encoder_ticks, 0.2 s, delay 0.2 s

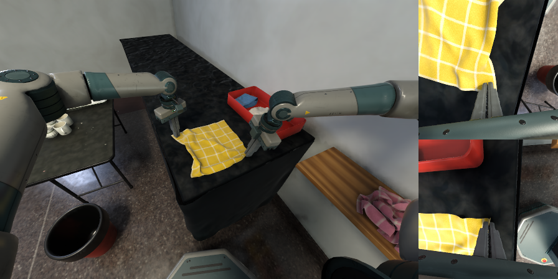R joints 101 52 -110 124 -95 65 -28, 524 -218 20, 12 17 -98, -97 -17 -15, 3. L joints 96 21 -106 83 97 -77 -80, 678 97 14, 0 0 -100, -65 76 0, 1. Torso joints 548. Base. Head -6 46. Camera 135 -10 525, 69 -7 -72, -10 -100 0
3192,2644,792,3464,965,2786,1728,3,3138,2291,843,2987,3153,1176,1137,1,548,0,0,2048,1983,2569

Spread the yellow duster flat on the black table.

3192,2644,792,3463,966,2786,1727,0,3137,2310,840,2999,3150,1174,1130,6,548,0,0,2048,1982,2569
